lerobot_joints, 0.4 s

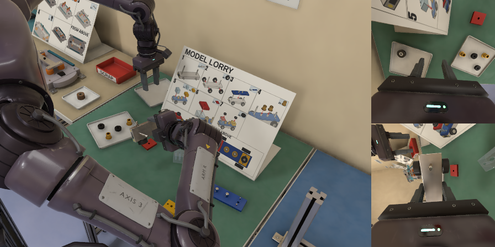R joints 49 39 -71 101 -46 13 130, 409 70 130, -12 86 -50, 7 -50 -86, 44. L joints 96 57 -111 94 -69 7 58, 498 303 117, 2 -11 -99, -93 -36 2, 46. Torso joints 827. Base. Camera 125 -615 807, 37 65 -67, 88 -47 4
{"right_j1.pos": 48.6, "right_j2.pos": 38.5, "right_j3.pos": -71.1, "right_j4.pos": 100.5, "right_j5.pos": -45.6, "right_j6.pos": 12.9, "right_j7.pos": 129.6, "right_grip.pos": 40, "left_j1.pos": 96.4, "left_j2.pos": 57.2, "left_j3.pos": -111.5, "left_j4.pos": 93.6, "left_j5.pos": -69.1, "left_j6.pos": 6.6, "left_j7.pos": 57.9, "left_grip.pos": 42, "t1.pos": 826.8, "forward.pos": 0.0, "left.pos": 0.0, "turn_left.pos": 0.0}

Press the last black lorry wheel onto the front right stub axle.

{"right_j1.pos": 48.5, "right_j2.pos": 38.7, "right_j3.pos": -71.0, "right_j4.pos": 100.7, "right_j5.pos": -45.5, "right_j6.pos": 13.0, "right_j7.pos": 129.7, "right_grip.pos": 31, "left_j1.pos": 92.2, "left_j2.pos": 43.4, "left_j3.pos": -116.5, "left_j4.pos": 67.0, "left_j5.pos": -66.9, "left_j6.pos": 11.2, "left_j7.pos": 49.6, "left_grip.pos": 42, "t1.pos": 826.4, "forward.pos": -0.1, "left.pos": -0.3, "turn_left.pos": 0.0}
